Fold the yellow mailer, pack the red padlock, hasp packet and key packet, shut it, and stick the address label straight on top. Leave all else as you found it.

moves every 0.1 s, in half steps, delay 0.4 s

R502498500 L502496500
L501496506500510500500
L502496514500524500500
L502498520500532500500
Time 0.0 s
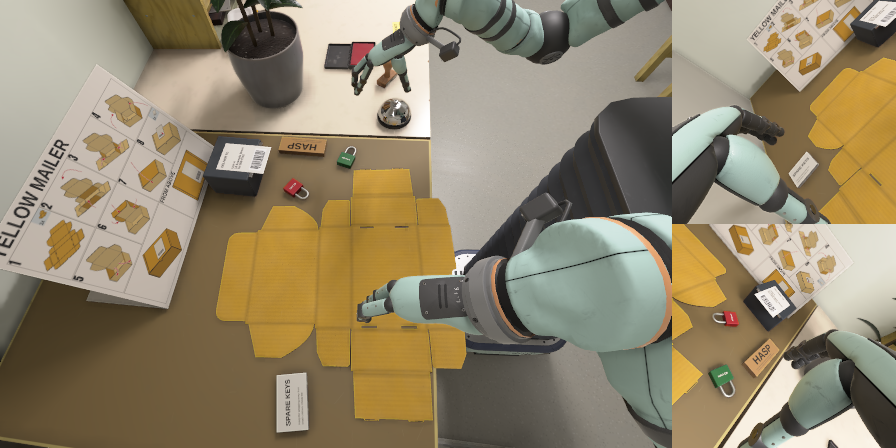C564 R513617382500600500400500505081t513490603i518589604m503590605e595611404 L513594269500600500600500495081t513510603i518411604m503411605e582577217

R504496502 L500498520500536502500
L500496520500536502500
L502496520500536500500
L502496520500536500500
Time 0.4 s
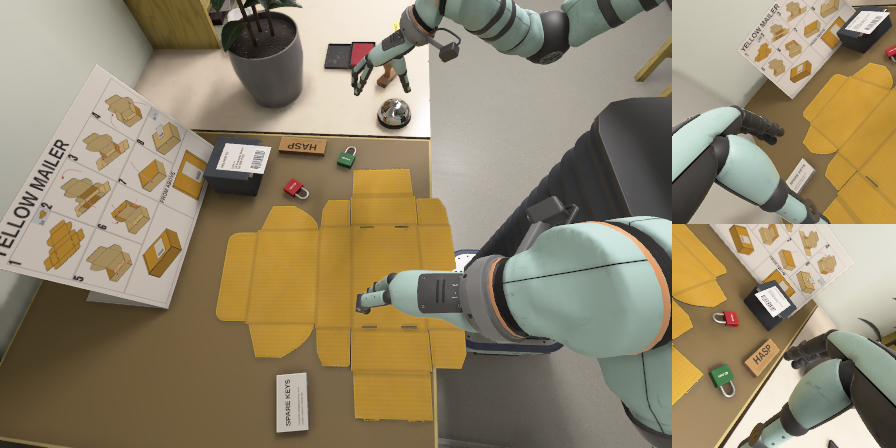C564 R513617382500600500400500505081t513490603i518589604m503590605e595611404 L512594271501600500599499483081t513510603i518411604m503411605e582578217

L502498520500534500500
L502496514500526500500
L501496506
hold
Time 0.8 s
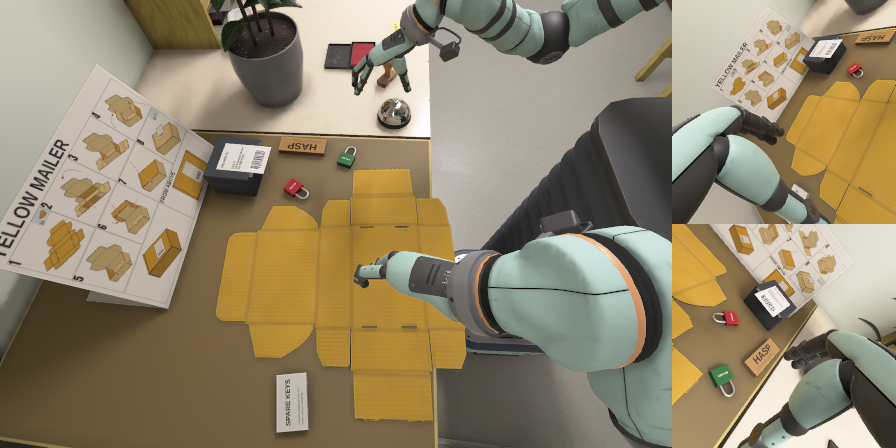C564 R513617382500600500400500505081t513490603i518589604m503590605e595611404 L512594275500600500590500457081t513510603i518411604m503411605e582579218

hold
hold
hold
L504496502
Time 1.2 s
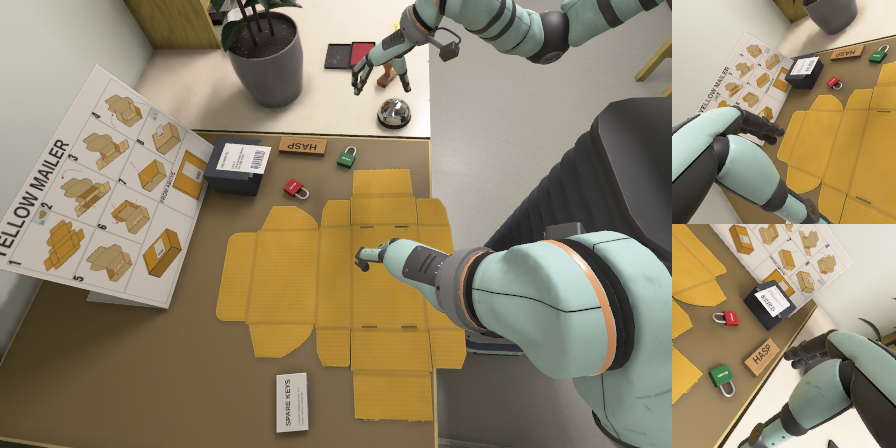C564 R513617382500600500400500505081t513490603i518589604m503590605e595611404 L512594277500600500583500444081t513510603i518411604m503411605e581579220

L506494503
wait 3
B503496502
B511486509
B521474516
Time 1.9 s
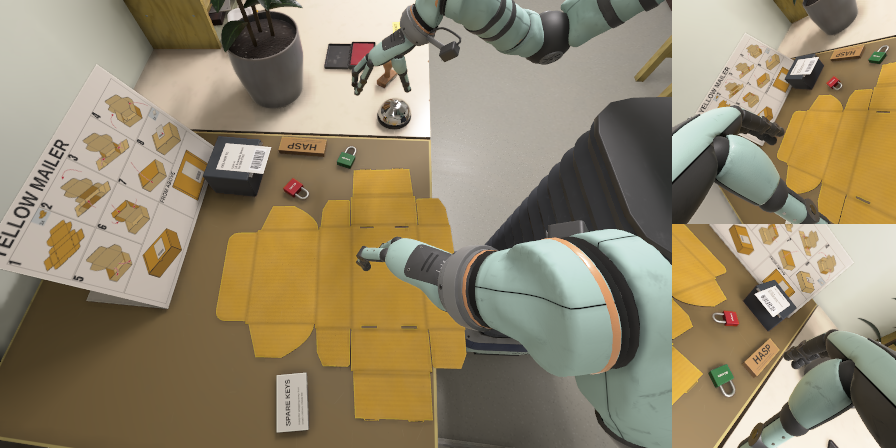C564 R513617382500600500400500505081t513490603i518589604m503590605e595611404 L512593277500600500583500444081t513510603i518411604m503411605e581579219

B528465521
B530461523
B528464521
B521473516
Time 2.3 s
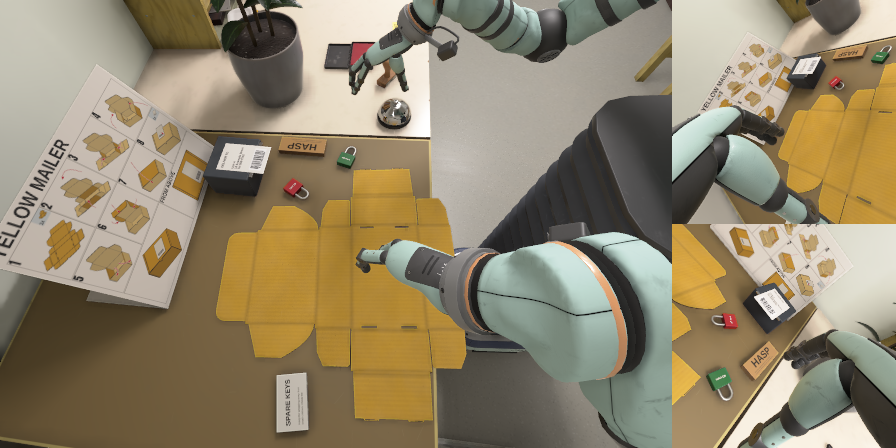C564 R510616382499600501400499503081t513490603i518589604m503590605e593611406 L512593277500600501584501446081t513510603i518411604m503411605e580579221

B511486508
hold
hold
hold
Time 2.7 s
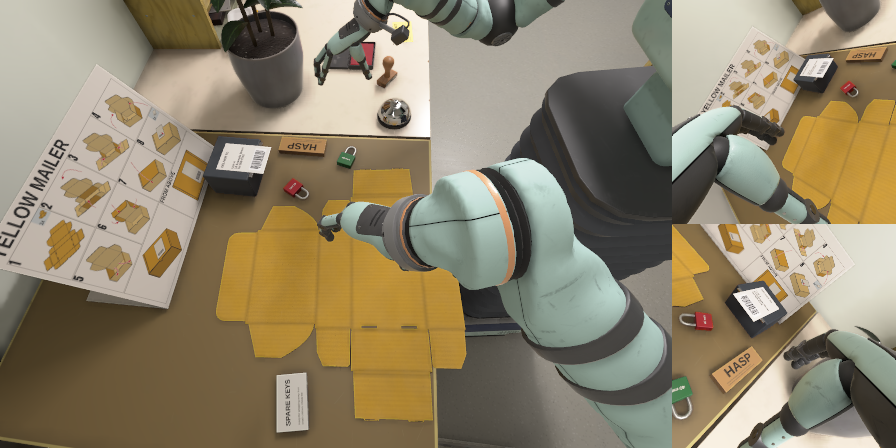C564 R492619394501600499400501497081t513490603i518589604m503590605e576611419 L500594290501600499587499451081t513510603i518411604m503411605e575579234

hold
hold
hold
hold
